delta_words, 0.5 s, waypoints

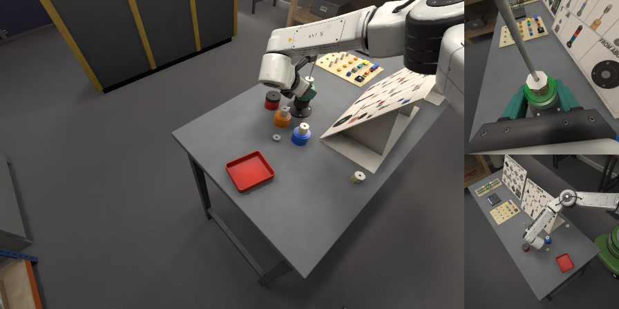R 259 454 611, 65 60 46, 58 1 -82, 55. Base. Head -36 54. Camera 545, 0 81 59, 100 0 0

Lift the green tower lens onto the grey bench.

R left 14 up 191 near 4 tipaway 0 close 7 B500500500 E500500
